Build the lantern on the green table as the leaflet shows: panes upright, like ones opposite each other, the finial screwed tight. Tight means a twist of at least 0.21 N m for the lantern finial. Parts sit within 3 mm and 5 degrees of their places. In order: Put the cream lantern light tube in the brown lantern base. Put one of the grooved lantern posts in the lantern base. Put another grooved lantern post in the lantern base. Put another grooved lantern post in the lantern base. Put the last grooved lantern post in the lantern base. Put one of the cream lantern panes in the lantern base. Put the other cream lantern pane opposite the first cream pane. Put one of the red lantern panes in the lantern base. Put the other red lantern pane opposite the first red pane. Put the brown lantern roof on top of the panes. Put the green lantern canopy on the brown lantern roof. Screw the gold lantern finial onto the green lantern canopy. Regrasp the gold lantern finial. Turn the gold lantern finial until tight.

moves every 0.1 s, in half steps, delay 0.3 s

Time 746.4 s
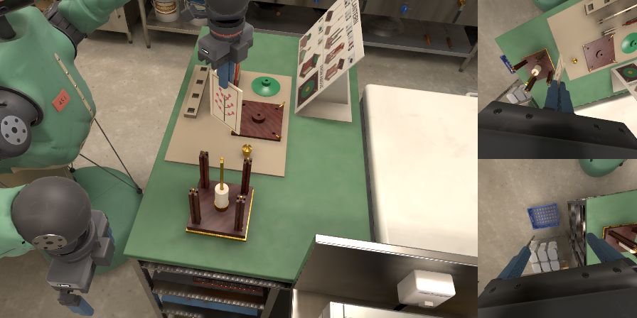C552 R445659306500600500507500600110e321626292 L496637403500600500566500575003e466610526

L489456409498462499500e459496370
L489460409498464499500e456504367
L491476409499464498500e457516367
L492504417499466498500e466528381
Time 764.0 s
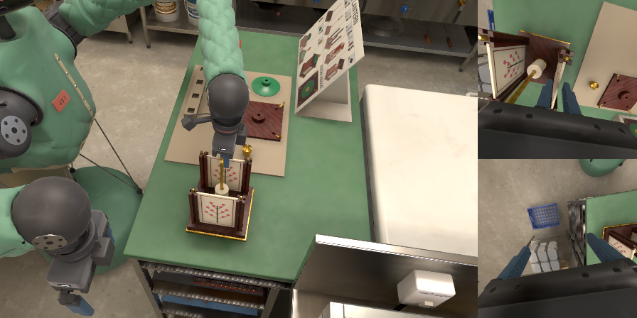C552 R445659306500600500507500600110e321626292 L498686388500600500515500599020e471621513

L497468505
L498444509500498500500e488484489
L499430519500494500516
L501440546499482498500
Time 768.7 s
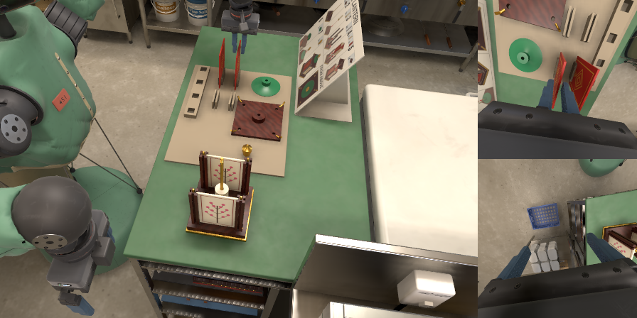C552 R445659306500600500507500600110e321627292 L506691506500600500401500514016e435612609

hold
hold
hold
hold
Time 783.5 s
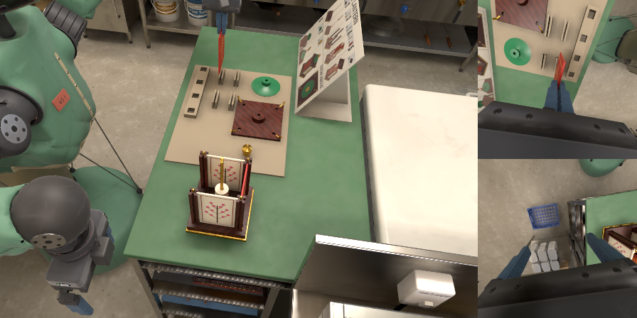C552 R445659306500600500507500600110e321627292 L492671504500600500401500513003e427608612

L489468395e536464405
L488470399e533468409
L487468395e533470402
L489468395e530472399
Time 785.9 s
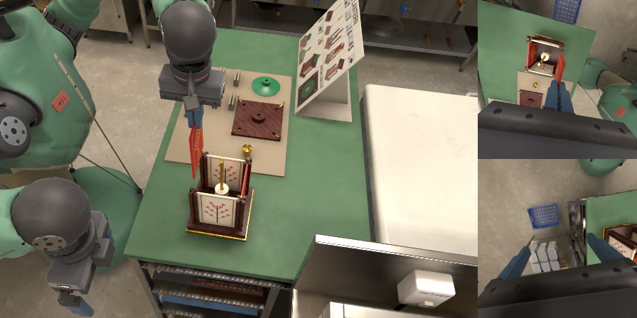C552 R445659306500600500507500600110e322626292 L482643377500600500401500515003e441589499

Le507512481
hold
hold
hold
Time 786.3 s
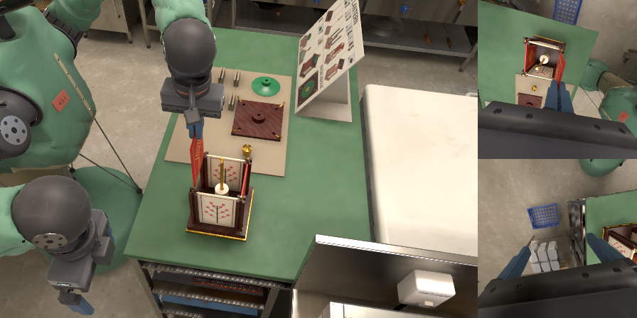C552 R445659306500600500507500600110e321626292 L482649377500600500401500515003e443590498

hold
hold
L497496503
L495496504
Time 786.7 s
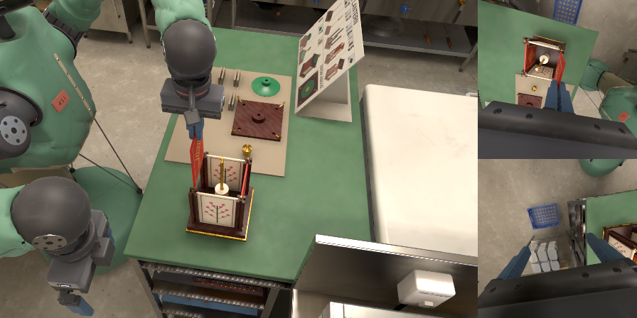C552 R445659306500600500507500600110e321626292 L482649377500600500401500515003e443590498

hold
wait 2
L499500502500502500500
L499504502
L497506503
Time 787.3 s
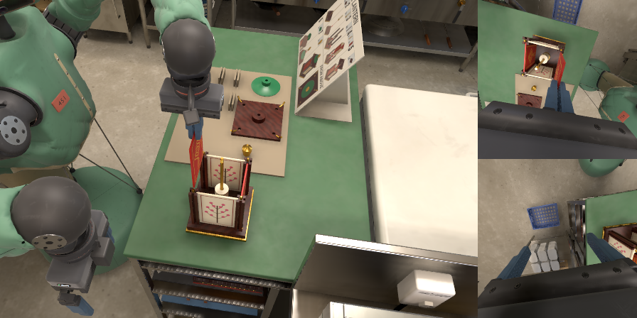C552 R445659306500600500507500600110e321626292 L482649377500600500401500515003e443590499

L497506503
L497506503
L499504502
hold
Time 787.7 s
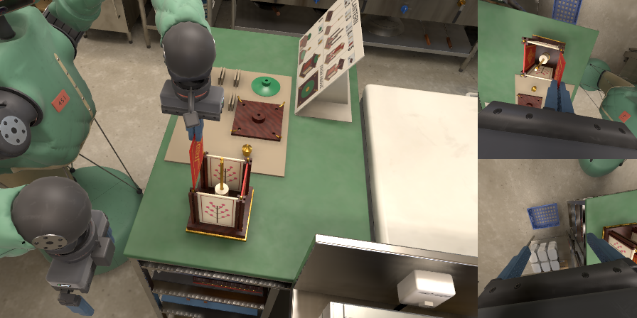C552 R445659306500600500507500600110e321626292 L482650377500600500401500516003e443590499

L497498503
hold
hold
L499508502
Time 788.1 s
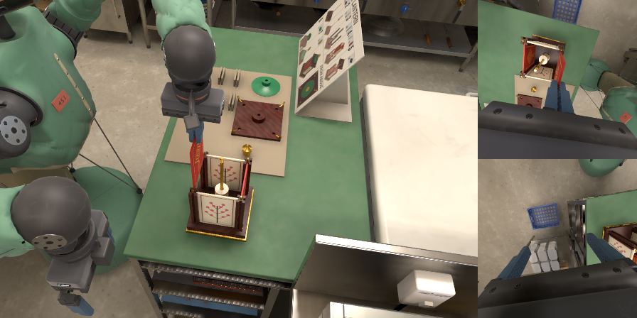C552 R445659306500600500507500600110e321626292 L482652377500600500401500516003e444591499

L499524502
L499546502e514520483
L499562502e516522485
L499568502e522526483
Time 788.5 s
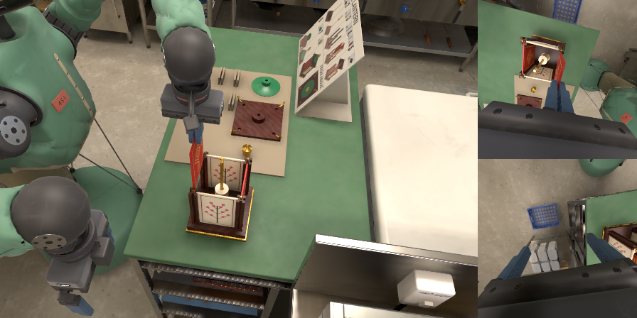C552 R445659306500600500507500600110e321626292 L482653377500600500401500516003e444591499

L497572503e524528482
L497572505e524530482
L497568505e521530481
L499562502e521530479
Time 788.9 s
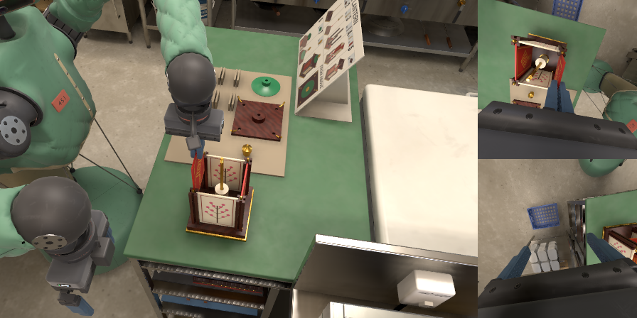C552 R445659306500600500507500600110e321626292 L482667377500600500401500516003e447594499

L498550501e519528480
L497534503e515522481
L497518503e510518484
L499504502e508514485
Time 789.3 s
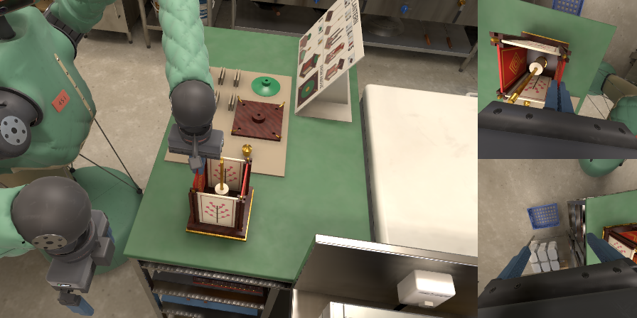C552 R445659306500600500507500600110e321626292 L482682377500600500401500516003e450598498

Le506512486
L499498502
hold
L499498502500500500517
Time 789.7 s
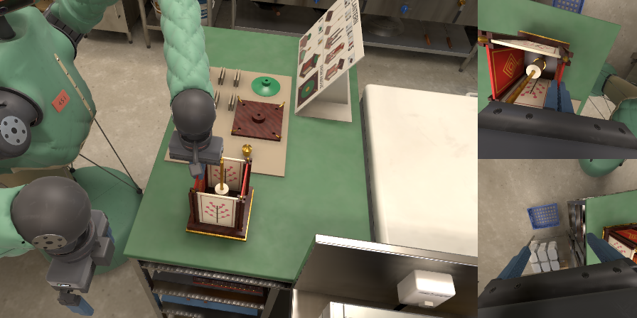C552 R445659306500600500507500600110e321626292 L482686377500600500401500516003e452599497

hold
hold
hold
hold
hold
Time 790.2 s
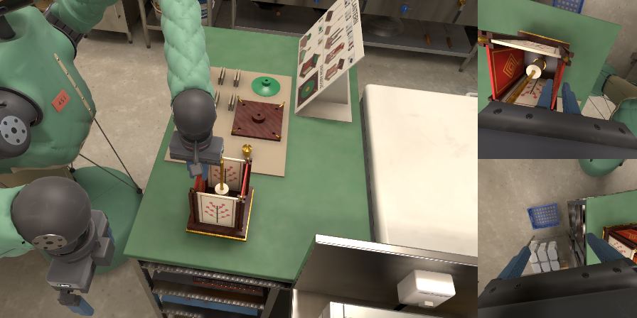C552 R445659306500600500507500600110e321626292 L482686377500600500401500516020e452599497

hold
hold
L497484503
L497466503
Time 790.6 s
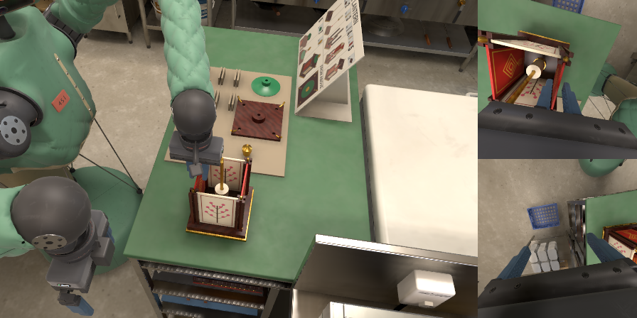C552 R445659306500600500507500600110e321626292 L482686377500600500401500516020e452599497

L499438504e491494492
L503418510e487488498
L515422535e493488519
L528446565500500500540e506494542
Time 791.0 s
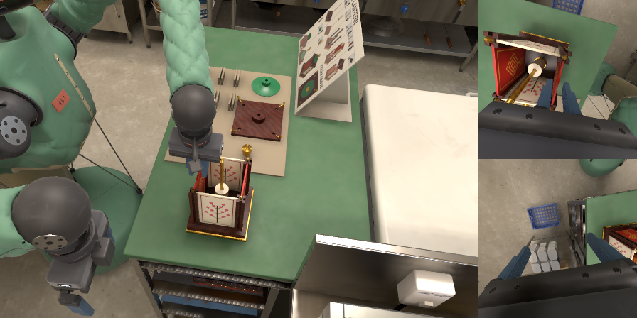C552 R445659306500600500507500600110e321626292 L482682377500600500401500516020e451598498

L541486586500500500540e520504559
L545520593500500500540e527512561
L548538596500500500540e529518562
L546540597500498500532e527520563
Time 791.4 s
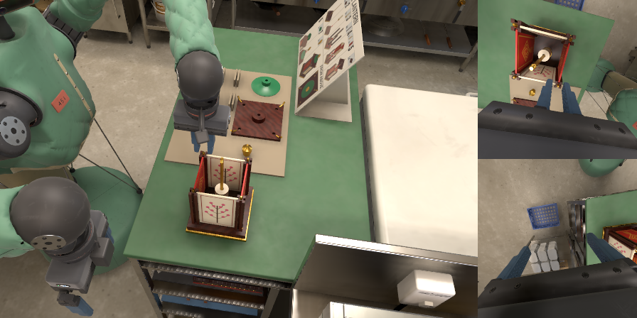C552 R445659306500600500507500600110e322626292 L487669388501600500401501516026e450594509

L544540597e525522563
L544538595e524524560
L545538595e524524560
L545538595e524526558
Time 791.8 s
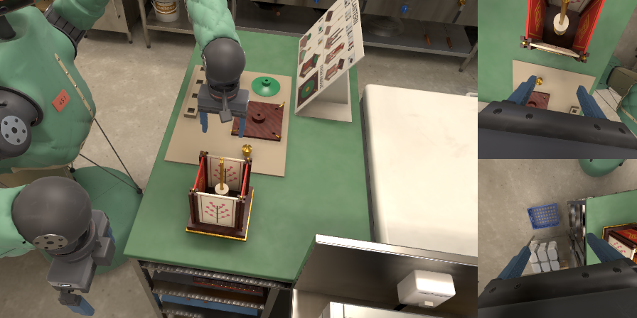C552 R445659306500600500507500600110e321626292 L497677406500600500401500515080e453595522

L545538595e521528556
L546538597e520530559
L546538597500498500500e517530556
L544538597
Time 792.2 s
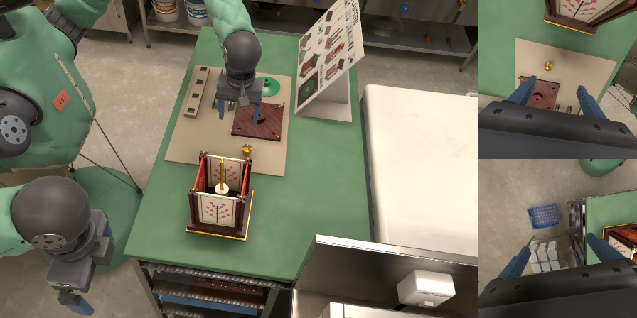C552 R445659306500600500507500600110e321626292 L508687429500600500401500515080e457600541

L542536592
L540536584e515532543
L530542566
L520546546
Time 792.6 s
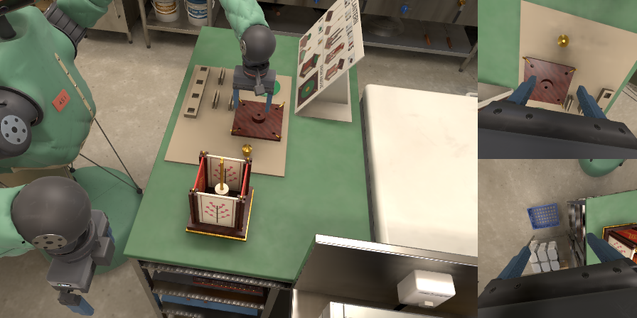C552 R445659306500600500507500600110e321626292 L517695446500600499401500514080e459604553

L511542528
L503534511
L499520502
L499508502
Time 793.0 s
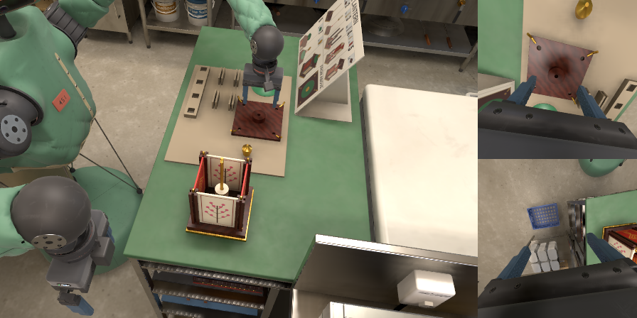C552 R445659306500600500507500600110e321627292 L523704458500600500401500514080e461610562

L499500502
hold
hold
hold
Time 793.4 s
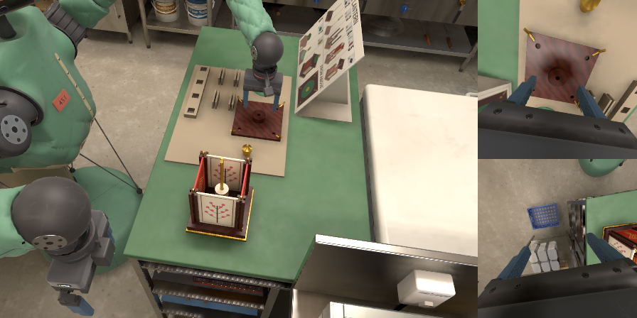C552 R445659306500600500507500600110e321627292 L524708459500600500401500514080e462612563

hold
hold
L498498501
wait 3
L499506502
L499520502500498500474e511510482
L499536502
L497544503
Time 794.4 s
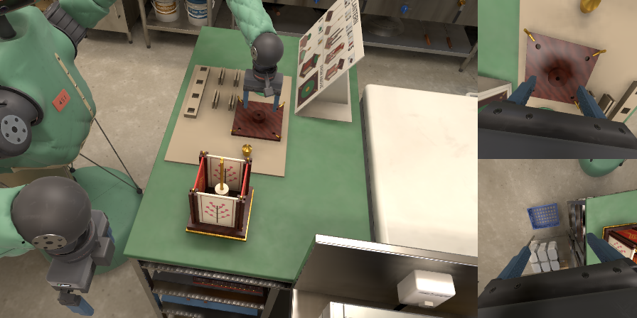C552 R445659306500600500507500600110e321627292 L524709459500600500401500514080e462612563

L496538501
L496528501
L499512502
hold
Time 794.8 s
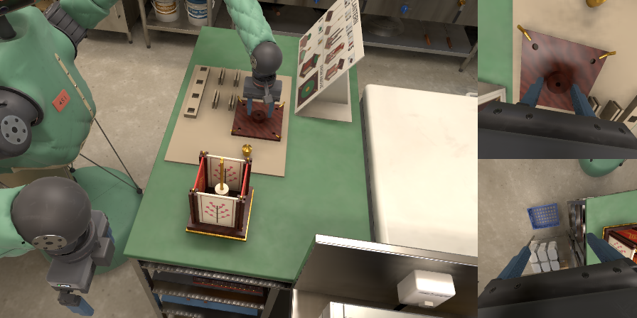C552 R445659306500600500507500600110e321627292 L524717459500600500401500513054e464614562

hold
L496496501500500500460
L498496501500500500460
L499498502500500500460
L499498502500500500490
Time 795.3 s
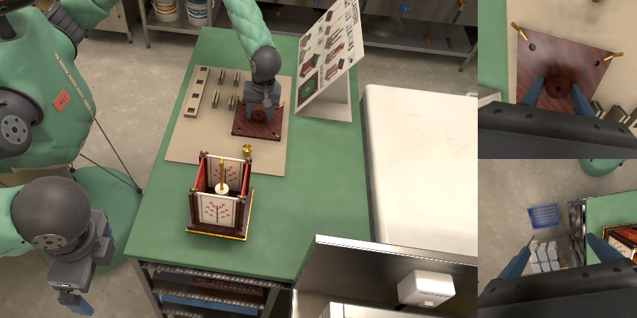C552 R445659306500600500507500600110e321627292 L524720459500600500401500513054e465616561

L499498502500500500490
L499498502500500500490
hold
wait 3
L496484501
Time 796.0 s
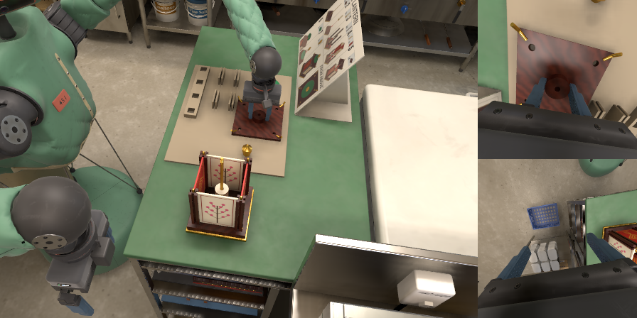C552 R445659306500600500507500600110e321627292 L524720459500600500401500513043e466616561

L496468501e497492490
L499438502e489480493
L498410501e484474496
L496392495e481472493
L492388486e482470482
L485398465e487470464
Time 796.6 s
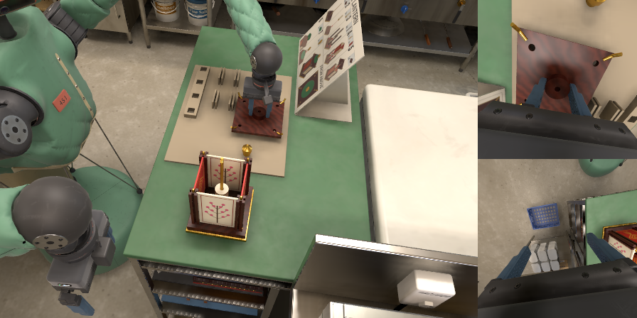C552 R445659306500600500507500600110e321627292 L524714459500600500401500513043e463613562

L481410443
L472424423
L469436411e501482420
L466446408500502500500e501482414
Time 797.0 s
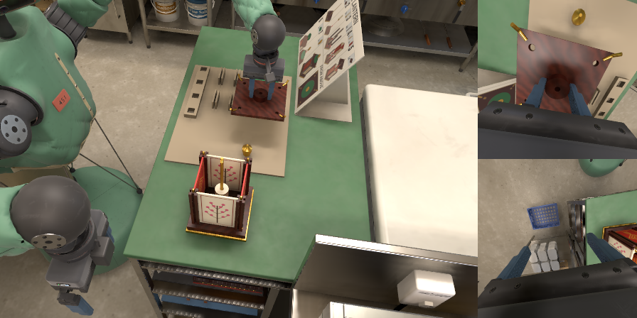C552 R445659306500600500507500600110e321627292 L522692455500600500401500513043e458605560

L465446404e500486410
L465446406e500490410
L466448408e500494410
L465446406e497494409
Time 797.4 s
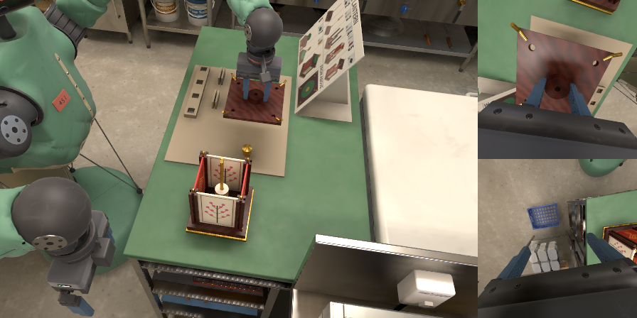C552 R445659306500600500507500600110e321626292 L516678437500600501401500514043e456599546

L465448404e496496405
L465448404e494500404
L465448406499502498500e491504400
L466448408e489506401
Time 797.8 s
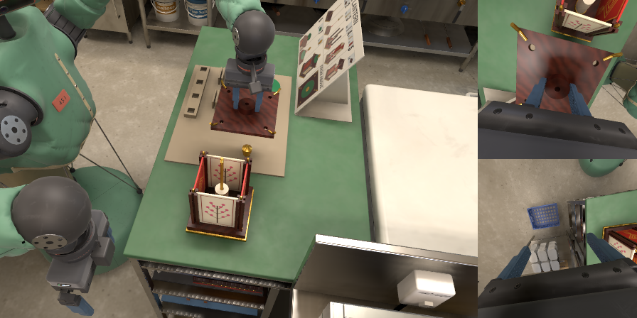C552 R445659306500600500507500600110e321626292 L509668416500600501401500514043e454596530

L466448408e488510397
L468450409e485514396
L468462414e486518400
L476498436e498524423
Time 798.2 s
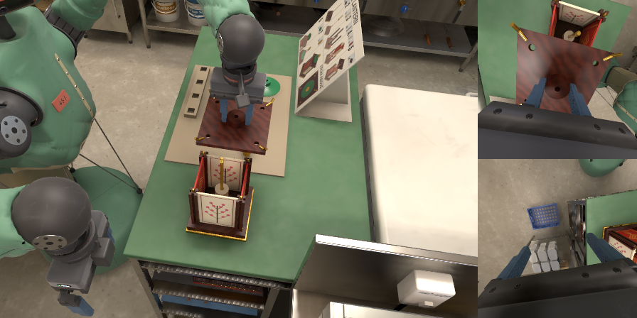C552 R445659306500600500507500600110e321626292 L502657395500600501401500515043e451594512

L483534459e508528445
L493546485e514528469
L498534499e513522479
L497518505
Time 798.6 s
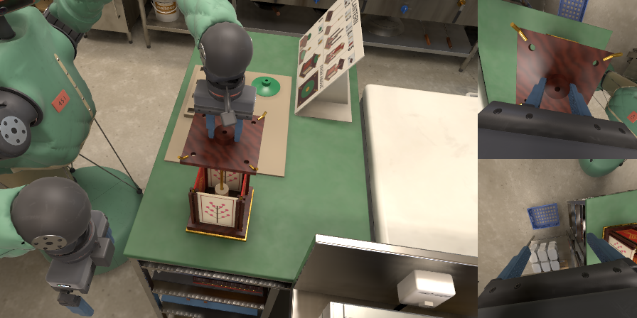C552 R445659306500600500507500600110e321626292 L496651377500600501401500515043e447595495

L497506503
hold
hold
hold
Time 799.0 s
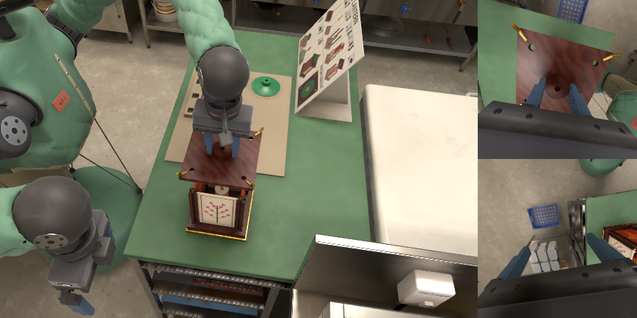C552 R445659306500600500507500600110e321626292 L496660375500600500401500515043e449598493

hold
hold
L497496503
L495496504
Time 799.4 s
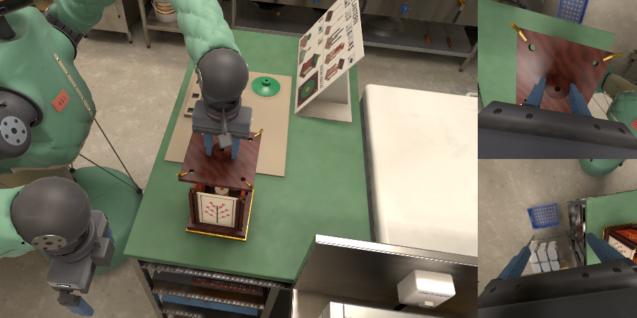C552 R445659306500600500507500600110e321626292 L496660374500600500401500515043e449598493

hold
hold
hold
L497500505
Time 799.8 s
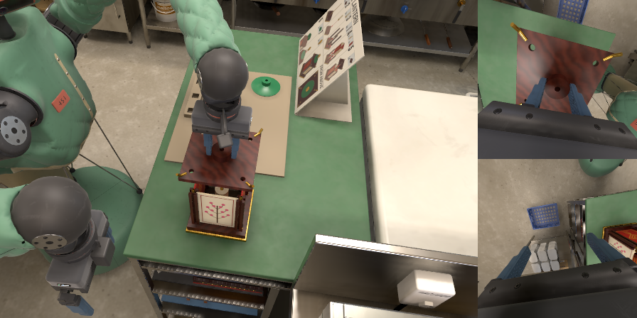C552 R445659306500600500507500600110e321626292 L495660375500600500401500515043e449598493

L497504505
L497506505
L497506503
L497506503
L499506502
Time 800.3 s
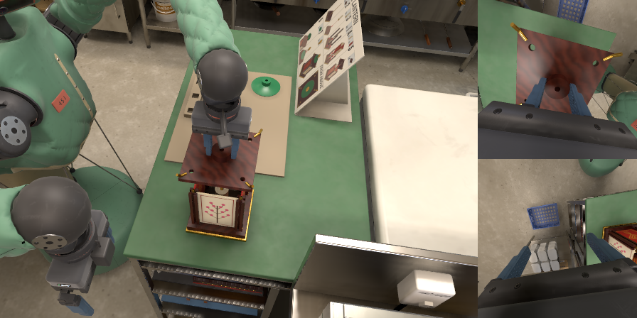C552 R445659306500600500507500600110e321626292 L495661375500600500401500515043e449598494

hold
hold
hold
hold
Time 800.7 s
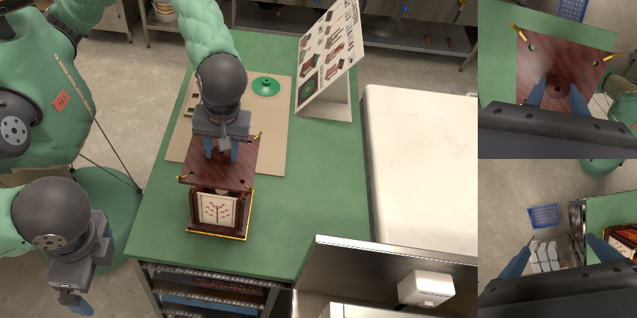C552 R445659306500600500507500600110e321626292 L495664375500600501401500515043e450598494

L497502503
L497508503
L497514503
L497516503
L497516503e507516481
L497512503e506514479
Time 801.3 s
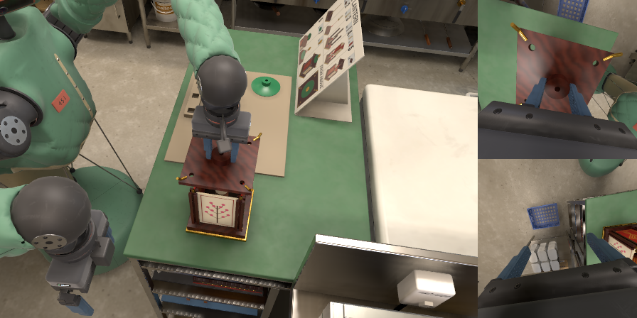C552 R445659306500600500507500600110e321626292 L495665375500600500401500515043e450599494

Le507514481
hold
hold
L497504503
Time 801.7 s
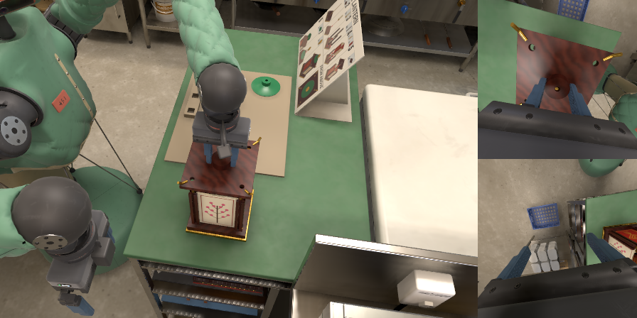C552 R445659306500600500507500600110e321626292 L495669375500600501401500515043e451599494

L497516503
L497528503
L496530501
L496526501e511520480
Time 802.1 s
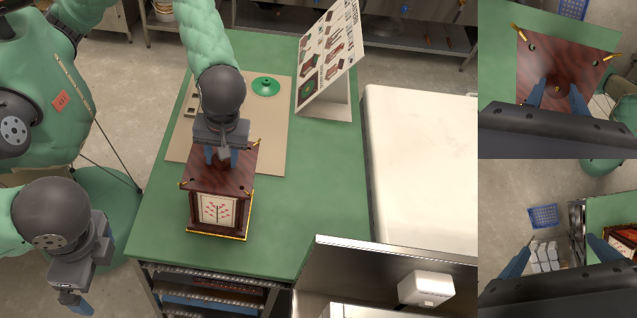C552 R445659306500600500507500600110e321626292 L495670375501600500401501515043e451600494

L497518503e507516481
L497512503e507516483
L497510503e509518483
Le507516483
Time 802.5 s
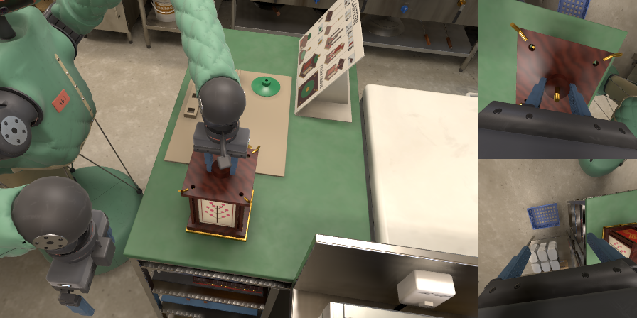C552 R445659306500600500507500600110e321626292 L495677375500600500401500515043e453602494

hold
hold
L497500503500500500519
hold
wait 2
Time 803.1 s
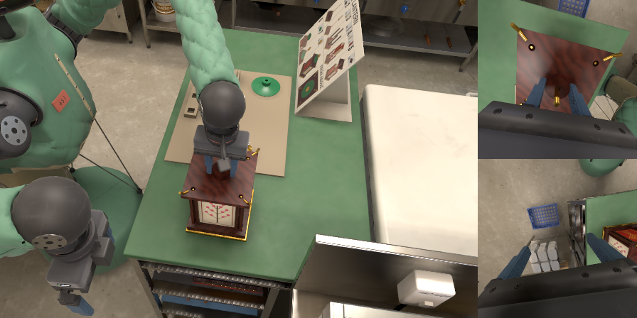C552 R445659306500600500507500600110e321626292 L495679375500600500401500515043e453602494

hold
hold
L499496502
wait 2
L499484502
L499472504500502500500
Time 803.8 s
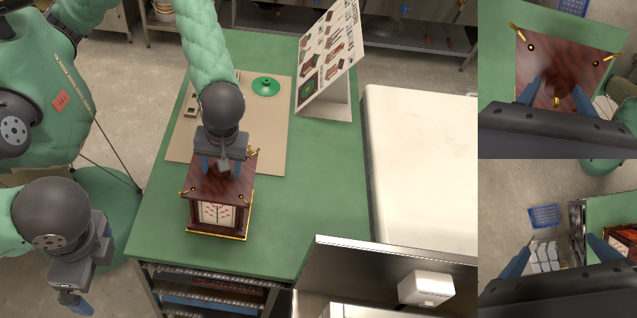C552 R445659306500600500507500600110e321626292 L495679375500600501401500515062e453602494

L503460522500504500500
L509460543500508500504e505496524
L516476568498514501500e514498546
L522500587500520500500e523506562
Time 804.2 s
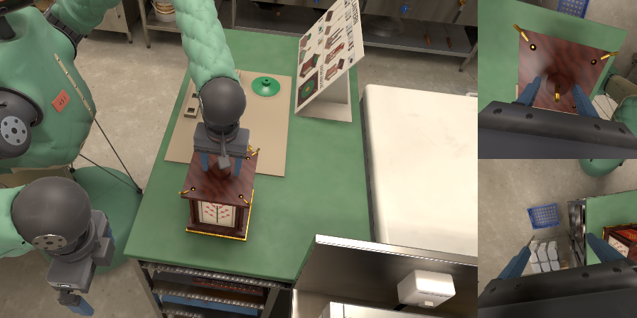C552 R445659306500600500507500600110e321626292 L495676376500600501401500516062e453602494

L528514600500522500500e528514573
L529516604500522500500e528516579
L528516606500524500500e527518582
L526516605500524500500e524518578
